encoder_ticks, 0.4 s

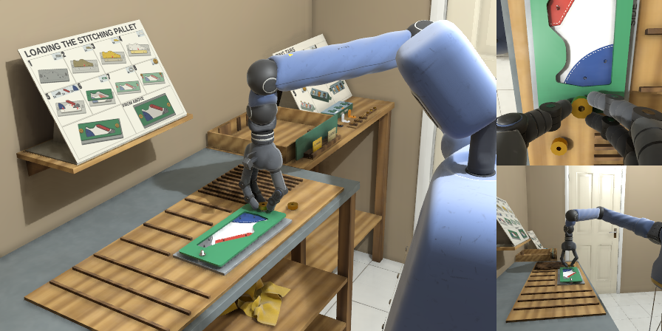R joints 122 56 -119 113 -82 15 148, 685 -399 61, 0 0 -100, 100 -9 0, 18, tips 0 -21 176, 15 20 178, -15 19 178. Torso joints 476. Base. Camera -132 906 826, 51 -77 -39, -84 -54 -3
3441,2689,692,3329,1115,2220,3729,18,0,-21,176,15,20,178,-15,19,178,476,0,0,2048

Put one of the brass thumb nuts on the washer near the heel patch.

3430,2692,708,3328,1104,2218,3892,29,0,-25,176,15,25,178,-15,25,178,476,0,0,2048
